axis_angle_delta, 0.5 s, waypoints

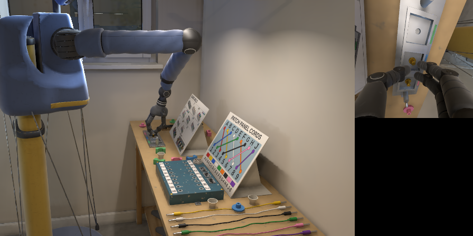R 578 -64 914, -20 19 -96, -97 10 22, 11, tips 0 -19 176, 15 18 178, -15 11 176. Base. Camera -225 -1920 1566, 45 85 -27, 89 -46 2

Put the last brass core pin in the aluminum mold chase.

position: 5.2 5.1 1.8; rotation: 0.41 -0.91 -0.09 0.6; gripper: 1.5; thumb: 0.0 -0.1 0.1; index: 0.0 0.1 0.0; middle: 0.0 0.7 0.3
base: 0.0 0.0 0.0
